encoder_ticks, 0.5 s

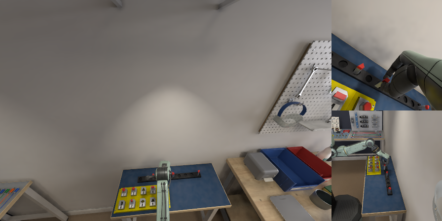R joints 3 1 109 -6 -72 2, 582 -31 75, 0 -9 -100, 99 -10 1, 0, tips 19 42 148, 21 70 150, 8 53 83, -14 49 74. Torso joints 788. Base. Head -5 31. Camera 121 -8 921, 85 -7 -52, -8 -100 0
2077,2055,3286,1975,1231,2067,0,19,42,148,21,70,150,8,53,83,-14,49,74,788,0,0,2048,1996,2406

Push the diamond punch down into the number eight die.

1843,1987,3424,1745,1068,2420,0,20,51,146,23,62,147,8,53,78,-14,50,69,788,0,0,2048,1996,2406
